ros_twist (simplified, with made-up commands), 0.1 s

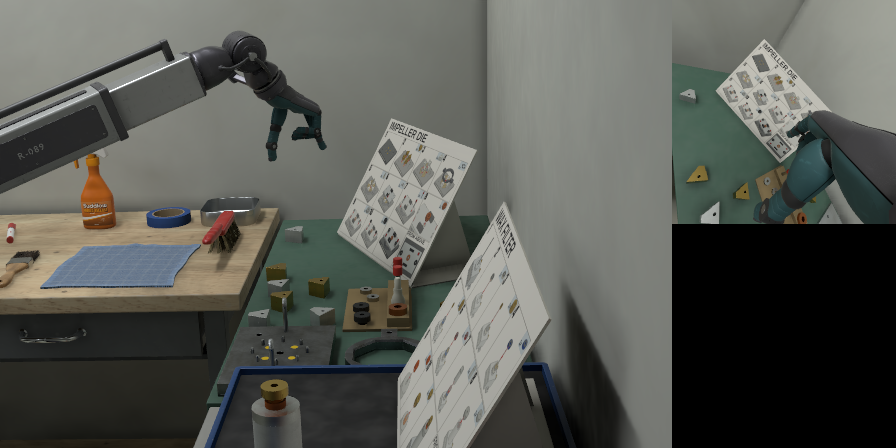R 740 -86 1188, 0 0 -100, 100 0 0, 65, tips 15 -10 122, 16 103 119, 7 37 87, -9 31 78, -18 32 71. Base. Camera -186 -1681 1573, 51 81 -28, 84 -54 -4

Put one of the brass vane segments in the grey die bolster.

twist: {linear: {x: -0.006, y: -0.002, z: 0.004}, angular: {x: 0.00, y: 0.00, z: 0.00}}
gripper: {position: 0.065}
thumb: {thumb_x: 0.000, thumb_y: 0.000, thumb_z: 0.000}
index: {index_x: 0.000, index_y: 0.000, index_z: 0.000}
middle: {middle_x: 0.000, middle_y: 0.000, middle_z: 0.000}
ring: {ring_x: 0.000, ring_y: 0.000, ring_z: 0.000}
little: {little_x: 0.000, little_y: 0.000, little_z: 0.000}
cmd_vel: {linear: {x: 0.021, y: 0.021}, angular: {z: 0.00}}
